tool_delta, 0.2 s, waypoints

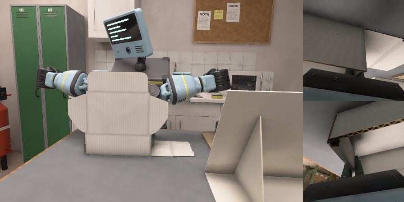R -227 256 714, -2 85 -52, 100 -1 -5, 9. L 4 279 726, -1 87 -50, 100 0 -3, 2. Base. Camera 300, 0 15 99, 100 -2 0

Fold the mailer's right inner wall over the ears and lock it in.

R500498503502501501495 L501501501501498500498 B500500500
